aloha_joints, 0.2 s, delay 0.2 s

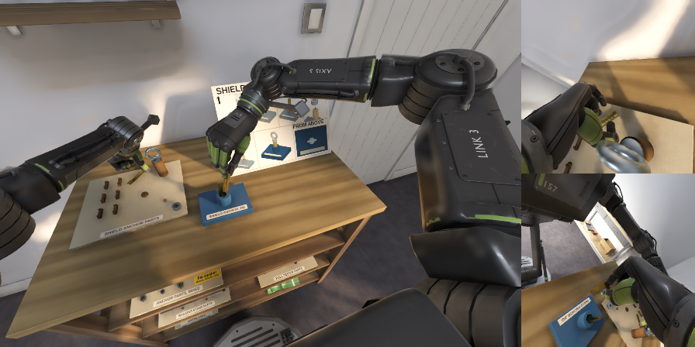R joints 113 36 -111 89 -19 70 91, 417 -58 191, -9 27 -96, -52 81 27, 0, tips 15 40 125, 17 54 126, 7 44 68, -10 41 60, -21 40 54. L joints 87 18 -97 49 56 -73 87, 700 216 31, 4 -5 -100, -69 -72 1, 20, tips 17 -22 107, 17 -72 107, 7 -43 74, -10 -40 66, -21 -39 59. Torso joints 367. Base. Camera 101 -27 498, 66 -23 -71, -33 -94 0
[1.517, 0.309, -1.689, 0.863, 0.980, -1.281, 1.524, 0.21, 0.017, -0.022, 0.107, 0.017, -0.072, 0.107, 0.007, -0.043, 0.074, -0.010, -0.040, 0.066, -0.021, -0.039, 0.059, 1.966, 0.632, -1.943, 1.553, -0.327, 1.226, 1.593, 0.00, 0.015, 0.040, 0.125, 0.017, 0.054, 0.126, 0.007, 0.044, 0.068, -0.010, 0.041, 0.060, -0.021, 0.040, 0.054, 0.367, 0.000, 0.000, 0.000]

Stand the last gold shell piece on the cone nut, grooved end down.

[1.517, 0.310, -1.689, 0.865, 0.980, -1.281, 1.525, 0.21, 0.017, -0.022, 0.107, 0.017, -0.072, 0.107, 0.007, -0.043, 0.073, -0.010, -0.040, 0.066, -0.021, -0.039, 0.060, 2.163, 0.664, -2.203, 1.786, -0.432, 0.721, 2.090, 0.00, 0.015, 0.044, 0.123, 0.017, 0.049, 0.124, 0.007, 0.044, 0.068, -0.010, 0.041, 0.060, -0.021, 0.040, 0.055, 0.367, 0.000, 0.000, 0.000]
